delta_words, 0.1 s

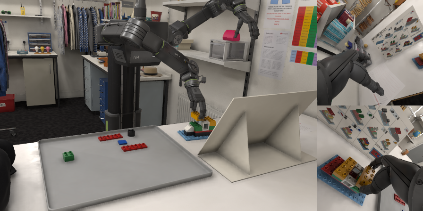R 186 372 1115, -1 100 0, 33 0 -94, 58, tips 13 5 104, 20 75 105, 5 75 105, -8 35 47, -18 35 43. L 405 47 1322, 0 100 0, -59 0 81, 81, tips 13 10 103, 18 -89 104, 3 -89 105, -11 -90 102, -24 -88 86. Base. Camera 471, 1 29 96, 100 -5 0

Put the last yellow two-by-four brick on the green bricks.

R left 1 down 1 near 2 close 15t502532494i499482499m500483497r500499500l500500500 L right 0 B500500500
